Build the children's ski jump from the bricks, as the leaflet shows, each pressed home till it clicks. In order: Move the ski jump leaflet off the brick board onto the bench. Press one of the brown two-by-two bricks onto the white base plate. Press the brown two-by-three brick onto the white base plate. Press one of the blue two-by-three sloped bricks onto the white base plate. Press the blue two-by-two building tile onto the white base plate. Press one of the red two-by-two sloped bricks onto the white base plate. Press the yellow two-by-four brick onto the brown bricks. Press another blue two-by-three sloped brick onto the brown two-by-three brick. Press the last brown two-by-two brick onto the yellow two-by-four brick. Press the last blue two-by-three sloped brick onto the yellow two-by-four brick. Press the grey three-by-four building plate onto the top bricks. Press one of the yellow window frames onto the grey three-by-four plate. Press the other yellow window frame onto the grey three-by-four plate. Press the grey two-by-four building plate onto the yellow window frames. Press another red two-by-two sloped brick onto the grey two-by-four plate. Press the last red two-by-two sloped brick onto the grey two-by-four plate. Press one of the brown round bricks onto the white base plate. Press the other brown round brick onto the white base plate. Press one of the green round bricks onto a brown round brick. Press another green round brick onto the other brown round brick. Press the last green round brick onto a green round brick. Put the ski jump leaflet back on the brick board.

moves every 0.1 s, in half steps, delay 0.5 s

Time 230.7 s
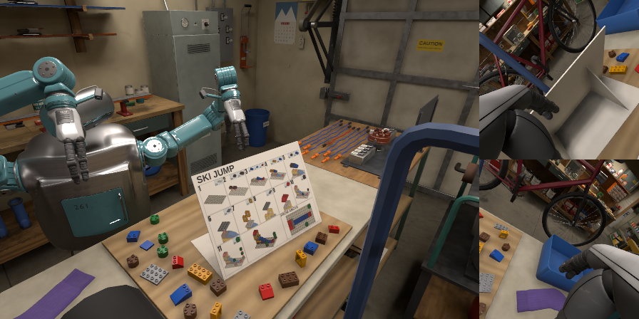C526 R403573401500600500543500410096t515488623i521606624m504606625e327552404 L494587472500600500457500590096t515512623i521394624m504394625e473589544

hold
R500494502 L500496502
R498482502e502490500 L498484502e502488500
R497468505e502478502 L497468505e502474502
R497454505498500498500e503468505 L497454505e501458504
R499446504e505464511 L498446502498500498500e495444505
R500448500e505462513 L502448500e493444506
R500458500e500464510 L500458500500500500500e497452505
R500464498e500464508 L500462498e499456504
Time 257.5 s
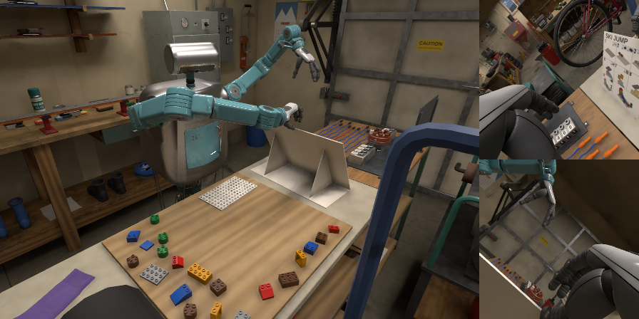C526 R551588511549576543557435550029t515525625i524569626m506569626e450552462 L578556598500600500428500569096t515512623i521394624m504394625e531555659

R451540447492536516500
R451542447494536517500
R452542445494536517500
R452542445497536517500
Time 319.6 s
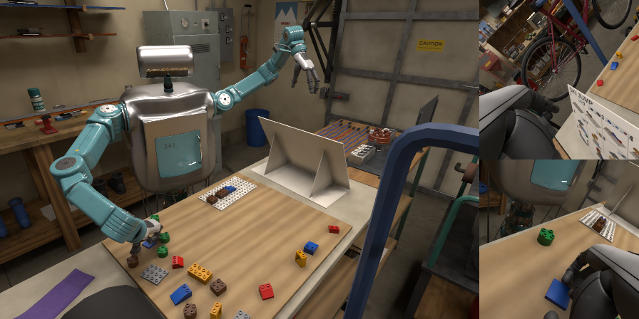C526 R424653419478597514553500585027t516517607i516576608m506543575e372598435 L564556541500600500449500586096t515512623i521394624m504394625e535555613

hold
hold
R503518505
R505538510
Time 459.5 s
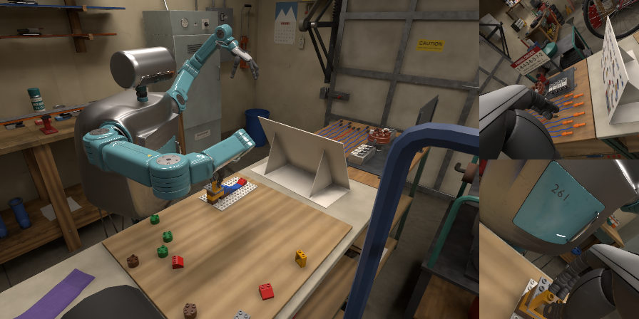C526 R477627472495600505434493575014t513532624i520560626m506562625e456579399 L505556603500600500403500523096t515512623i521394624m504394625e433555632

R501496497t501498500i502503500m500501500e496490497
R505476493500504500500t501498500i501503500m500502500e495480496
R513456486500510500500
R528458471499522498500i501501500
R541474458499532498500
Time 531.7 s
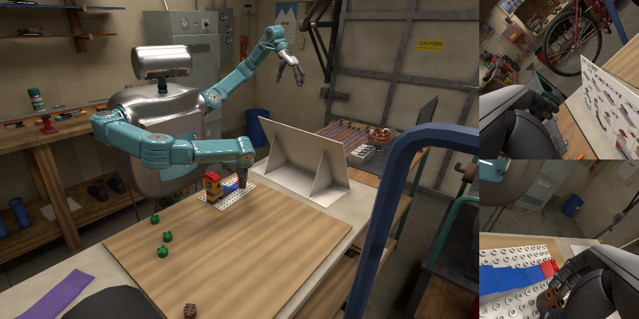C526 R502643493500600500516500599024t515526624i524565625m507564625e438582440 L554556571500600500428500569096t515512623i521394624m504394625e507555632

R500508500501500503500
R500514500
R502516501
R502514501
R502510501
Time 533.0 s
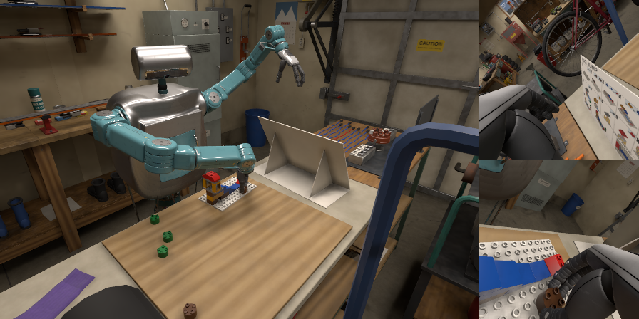C526 R502647494499600500516500599024t515526624i524565625m507565625e438586441 L554556571500600500428500569096t515512623i521394624m504394625e507555632

R496502502
R497508501
R498514499
R498518499
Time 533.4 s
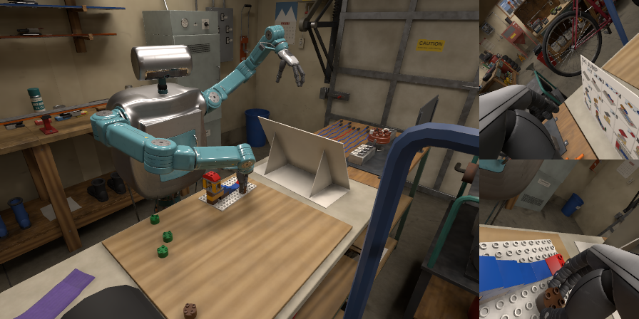C526 R502647493499600501516500599024t515526624i524565625m507564625e439586442 L554556571500600500428500569096t515512623i521394624m504394625e507555632

R498522499
hold
hold
R498508499t501513497i499494499m499494498
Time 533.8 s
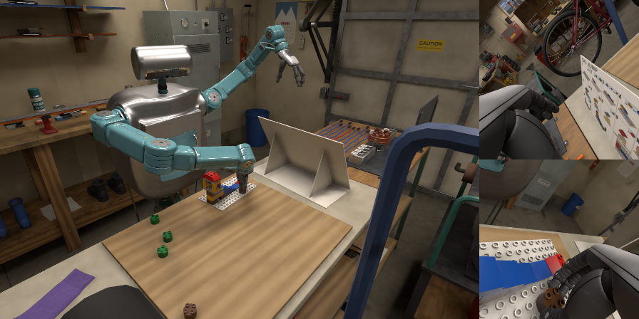C526 R502647494499600500516500599024t515526624i524565625m507564625e438586441 L554556571500600500428500569096t515512623i521394624m504394625e507555632

R498502499t501500500i500499500m500499500e502492501
R498502499t500499500i500501500m500501500
R500502500t500498500i500501500m501501500
Rt500498500i500502500m500502500
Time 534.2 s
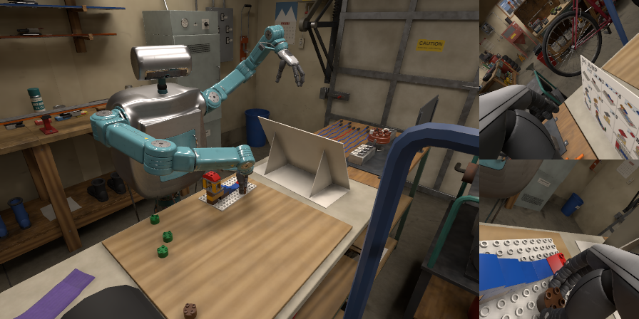C526 R502648494500600501516499599024t515526624i524565625m507564625e438587441 L554556571500600500428500569096t515512623i521394624m504394625e507555632

Rt500498500i500503500m500502500
Rt500495500i500507500m500508500
Rt500497500
Ri500504500m500505500
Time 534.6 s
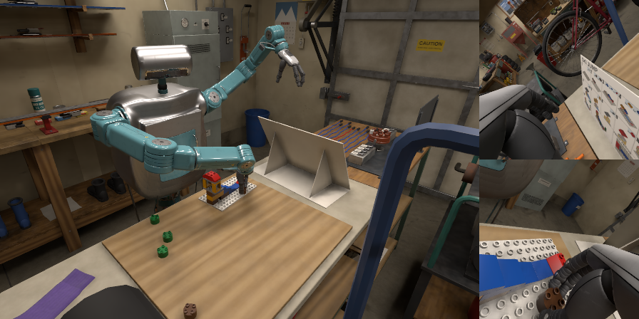C526 R502648494499600500516500599028t515524624i524567625m507566625e439586441 L554556571500600500428500569096t515512623i521394624m504394625e507555633

R498496499t500499500i500502500m500502500
R497476493500504500500t500498500i500503500m500502500
R496456484500512500500
R493454470500522500500t500498500
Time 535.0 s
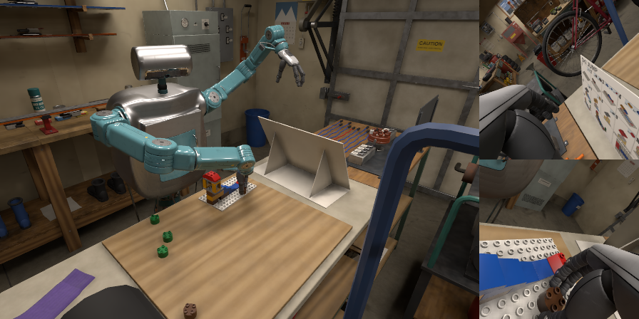C526 R502648493499600500516500599039t515520624i524573625m507574626e439586441 L554556571500600500428500569096t515512623i521394624m504394625e507555632

R489468456500530500500
R486480447500536500500
R486484442500538500500e452472456
R485488444502538501500e453470462
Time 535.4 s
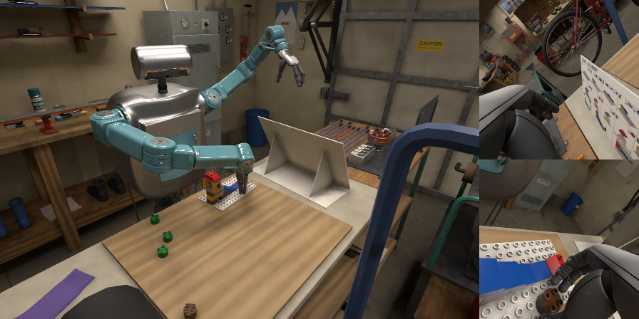C526 R502644492499600500520500598042t515518624i524576625m507576626e437583439 L554556571500600500428500569096t515512623i521394624m504394625e507555632

R485492444502538501500e454472467
R486494442500538500500e452472471
R486494442500538500500
R485496444500538500500
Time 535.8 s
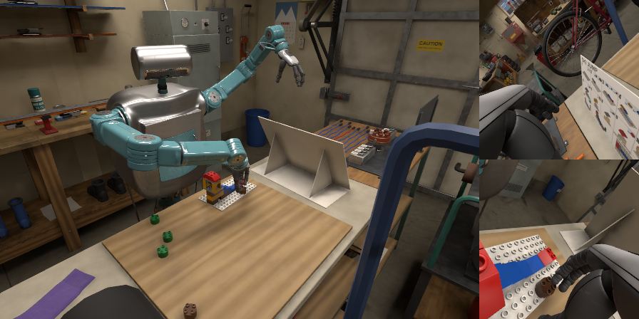C526 R499638481499600500543500590044t515517624i524576625m507576626e428577430 L554556571500600500428500569096t515512623i521394624m504394625e507555632

R485496444500538500500
R485496444500538500500
R485496444500538500500e467466492
R485496444499538502500
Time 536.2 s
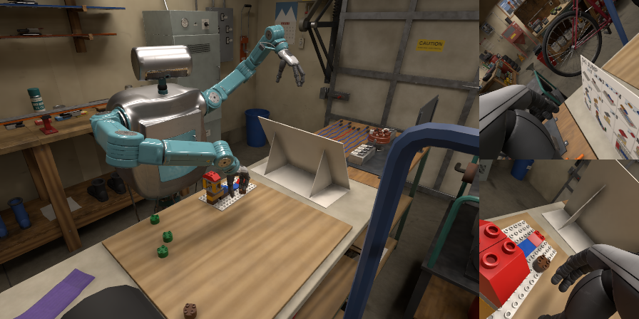C526 R496637469500600501567499575044t515517624i524576625m507576626e418571424 L554556571500600500428500569096t515512623i521394624m504394625e507555632

R486496442499538502500
R486498442500538500500
R485496444500538500500
R485496444500538500500e471488494
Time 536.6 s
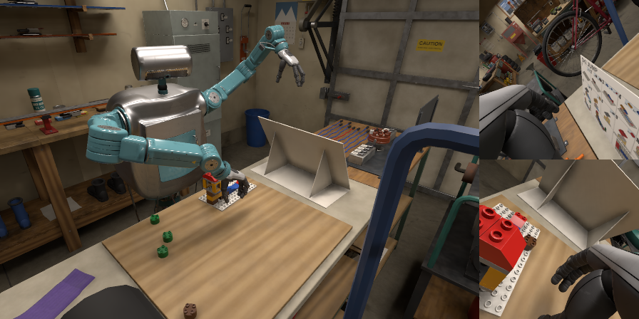C526 R493636457500600501585499553044t515517624i524576625m507576626e409565420 L554556571500600500428500569096t515512623i521394624m504394625e507555632

R487496445500538500500e470508488
R485496444499538502500e471508490
R486496442497538501500e473508491
R488494443498538499500e473510491
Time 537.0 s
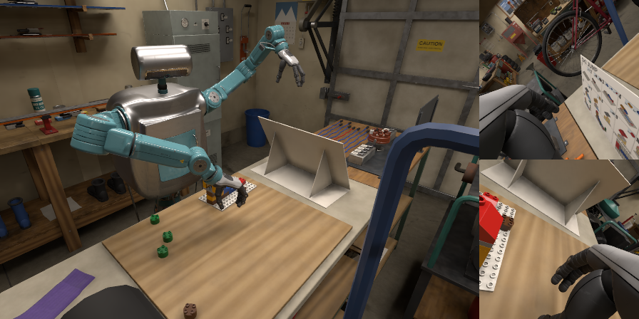C526 R490635445500600501596500527044t515517624i524576625m507576626e403559420 L554556571500600500428500569096t515512623i521394624m504394625e507555632

R485498444500540500500
R485498444500540500500
R485498444500538500500
R485496444500538500500
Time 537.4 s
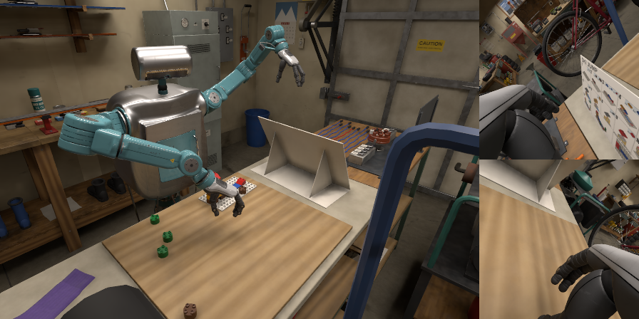C526 R487634433500600501600500500044t515517624i524576625m507576626e396560418 L554556571500600500428500569096t515512623i521394624m504394625e507555632

R486496442499538502500
R486496442499538502500
R485496444500538500500e499494502
R485496444500538500500
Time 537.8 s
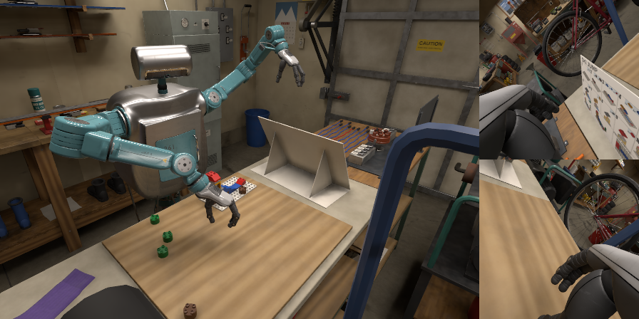C526 R483634421501600501596500472044t515517624i524576625m507576626e392561416 L554556571500600500428500569096t515512623i521394624m504394625e507555632

R488496443497538501500
R487496445497538501500
R487496445500538500500
R485496444500538500500
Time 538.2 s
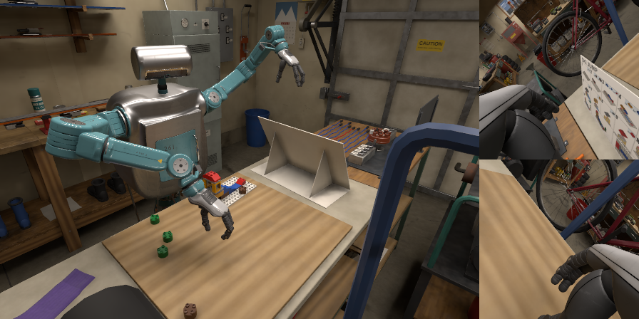C526 R480633408500600501582500443044t515517624i524576625m507576626e390561416 L554556571500600500428500569096t515512623i521394624m504394625e507555632

R485498444500538500500
R486496442499538502500e509514496
R486496442499538502500
R485498444500538500500
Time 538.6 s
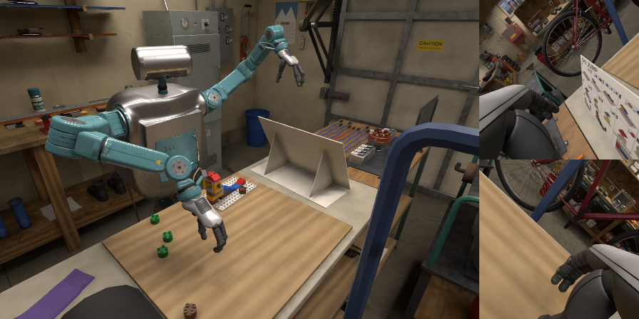C526 R477632397501600500566500425044t515517624i524576625m507576626e391561416 L554556571500600500428500569096t515512623i521394624m504394625e507555632

R487498445498538499500
R487500445500538500500
R485500444499538502500
R487504445499538502500
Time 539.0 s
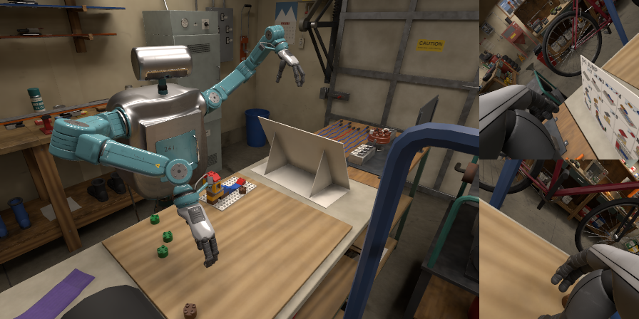C526 R474631385500600500542500409044t515517624i524576625m507576626e393563416 L554556571500600500428500569096t515512623i521394624m504394625e507555632

R486506447500536500500
R489510453498532499500
R491516462498526499500
R494524475499516502500e525514508
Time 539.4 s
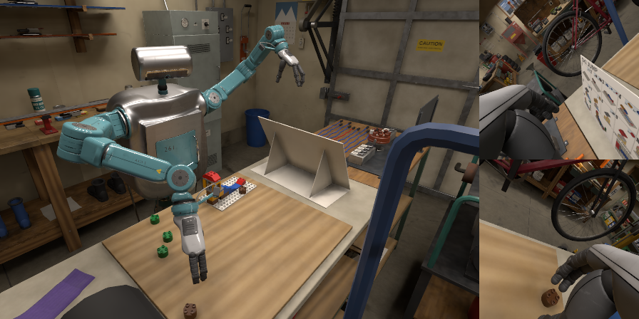C526 R471631373500600501515500401044t515517624i524576625m507576626e398565417 L554556571500600500428500569096t515512623i521394624m504394625e507555632

R498528487499508502500
R499520497
hold
hold
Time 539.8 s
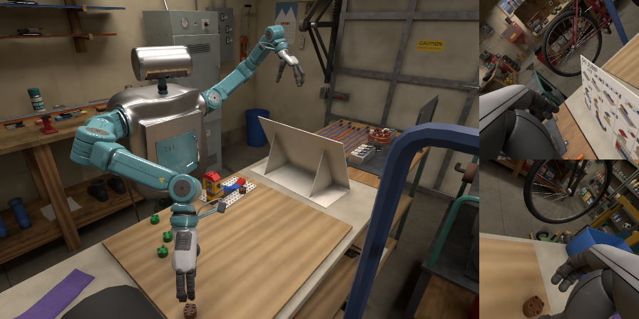C526 R468634362500600500490500401044t515517624i524576625m507576626e405569418 L554556571500600500428500569096t515512623i521394624m504394625e507555632

hold
R501520498
R499538497
R498548499
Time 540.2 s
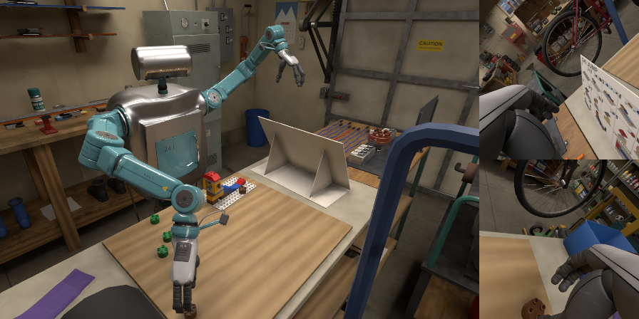C526 R468637362500600500488500401044t515517624i524576625m507576626e407571419 L554556571500600500428500569096t515512623i521394624m504394625e507555632

R501544498t500503500i500497500m500497500
R500538500t500505500i500495500m500494500
R500528500t500505500
R500514500t500504500i500495500m500494500
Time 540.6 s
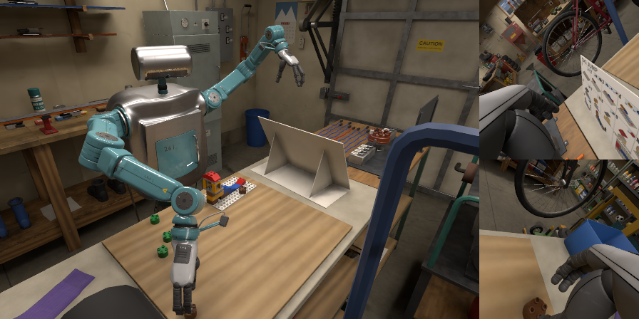C526 R468641361500600500488500401044t515517624i524576625m507576626e408573419 L554556571500600500428500569096t515512623i521394624m504394625e507555632

Rt500504500i500495500m500494500
Rt500504500i500495500m500494500
Rt500504500i500495500m500494500
Rt500499500i500495500m500499499
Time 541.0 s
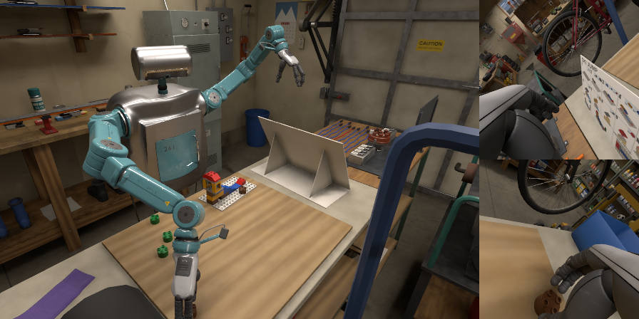C526 R468649361500600500488500401035t515521624i524572625m507571626e409578419 L554556571500600500428500569096t515512623i521394624m504394625e507555632

Ri500495500
Rt500506499i499498499m499496498
Rt501517496i499496498m499491497
Rt502522495i499494498m499489497
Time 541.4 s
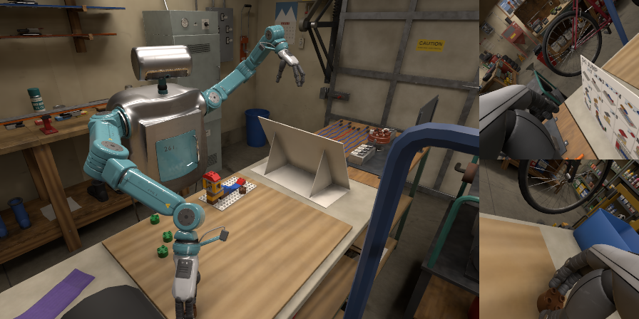C526 R468649361500600500488500401027t515524625i524567625m507566626e409578419 L554556571500600500428500569096t515512623i521394624m504394625e507555632

R500488504500498500500i499493498
R502464513500494500500i499492498m500489496
R506454529500484500500e471456494
R509462550500474500500t501519494m500488495
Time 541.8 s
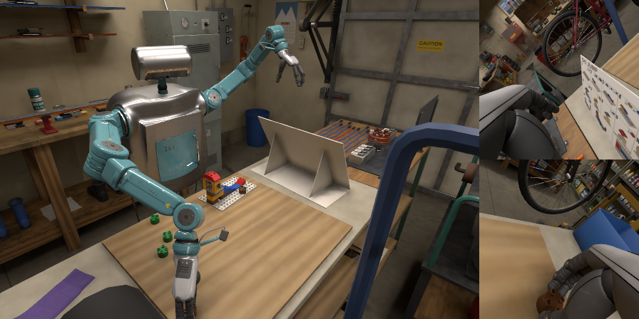C526 R468649361500600500488500401026t515524624i524564625m506565625e409578419 L554556571500600500428500569096t515512623i521394624m504394625e507555632

R509478566500466500500t501520494i498491497
R510488572501462498500t501521494
R512494573503462499500t501523493i498490497m499487495
R512496573502462501500t502525492i498489497m499486494
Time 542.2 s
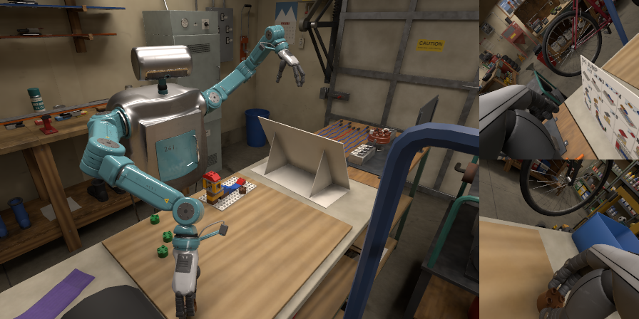C526 R468644364500600500494500400024t516526624i524564625m507565626e406573418 L554556571500600500428500569096t515512623i521394624m504394625e507555632

R514498574500460500500e478484498
R514496577500460500500
R517496580502462501500
R520494582502462501500
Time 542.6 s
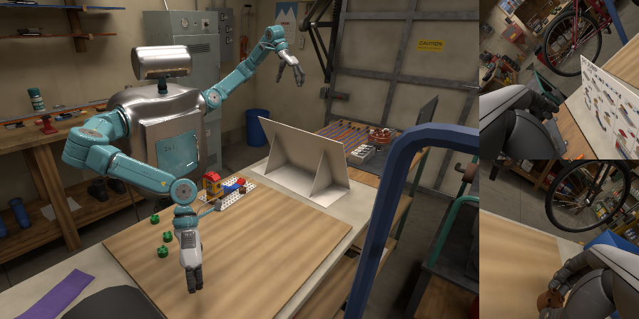C526 R471640379500600500520500402024t515526624i524564625m507565626e397568416 L554556571500600500428500569096t515512623i521394624m504394625e507555632

R525492583500462500500e499488502
R523492585501462498500e507486504
R526490588502460501500
R529488590502460501500
